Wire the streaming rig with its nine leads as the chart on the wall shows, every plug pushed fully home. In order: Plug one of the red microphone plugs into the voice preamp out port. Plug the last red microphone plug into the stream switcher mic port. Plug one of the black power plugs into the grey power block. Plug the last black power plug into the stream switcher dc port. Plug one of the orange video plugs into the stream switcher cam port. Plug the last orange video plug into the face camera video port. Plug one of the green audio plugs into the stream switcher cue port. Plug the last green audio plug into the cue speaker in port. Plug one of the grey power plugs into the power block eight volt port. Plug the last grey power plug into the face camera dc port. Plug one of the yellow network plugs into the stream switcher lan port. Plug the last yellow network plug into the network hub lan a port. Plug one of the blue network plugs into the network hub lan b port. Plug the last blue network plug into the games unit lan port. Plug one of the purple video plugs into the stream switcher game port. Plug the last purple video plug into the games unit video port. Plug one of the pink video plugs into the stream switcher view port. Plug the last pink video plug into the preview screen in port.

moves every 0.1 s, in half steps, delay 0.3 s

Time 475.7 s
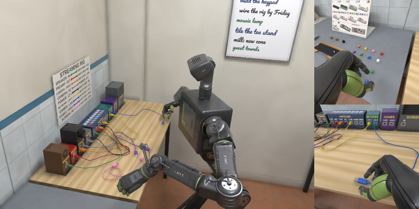C525 R530742720480579442405498531011t515528625i515565625m506543574r490540566l479540559e588699673 L477712484472588539583501556010t515471624i515435626m506457574r490460566l479461559e574671436

R496500499
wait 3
R486512497499498498500t500498500i500502500
R476528497
R474536498500498498500
R480536497500498498500
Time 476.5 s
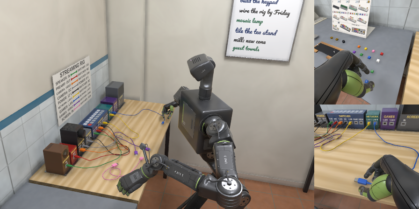C525 R530743720480579442405499531011t515528625i515565625m506543574r490540566l479540559e588699674 L477712484472588539583501556010t515471624i515435626m506457574r490460566l479461559e574671436

R488532497
R497526497
R499516498
hold
Ri499501500
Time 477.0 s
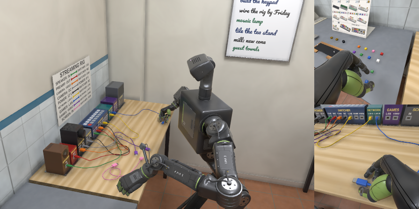C525 R525752720483579441404501529014t515526625i516567625m506544574r490540566l479540559e583702675 L476712484472588539583501556010t515471624i515435626m506457574r490460566l479461559e574671436

Rt498500499
Rt498506500i499497501
R500504498
R502502499t499505500i500497500
Rt499506500i500493500
Rt499506500
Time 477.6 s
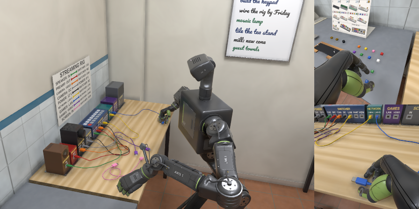C525 R525753720482579441404500529013t516527624i516566625m506544574r490540566l479540559e582703675 L477712484472588539583501556010t515471624i515435626m506457574r490460566l479461559e574671436

Ri500494500
Rt499502499
Rt500512496i502486495m500500499r500500499l500500499
Rt502522491i504476490m500500497r500500497l500500497
Rt503529487i505470485
